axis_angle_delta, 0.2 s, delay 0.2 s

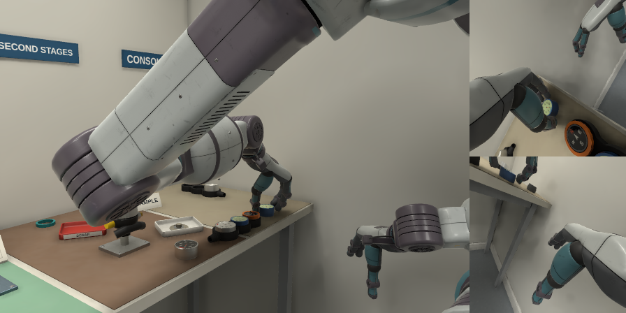R 302 -248 749, 28 -12 -95, 77 -57 30, 119, tips 21 -14 152, 30 130 154, 6 130 155. L 545 -137 881, 32 -5 -95, 14 99 0, 51, tips 22 -22 153, 30 -93 155, 5 -94 155. Base. Camera -196 574 1184, 77 -62 -16, -62 -78 1

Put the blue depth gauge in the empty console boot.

right rotation: 0.55 0.32 -0.77 0.1; thumb: 0.0 0.0 0.0; index: 0.0 0.0 0.0
left position: 0.0 0.0 0.0; gripper: 2.4; thumb: 0.0 -0.8 0.0; index: 0.0 0.9 0.0; middle: 0.0 0.9 0.0
base: 0.0 0.0 0.0
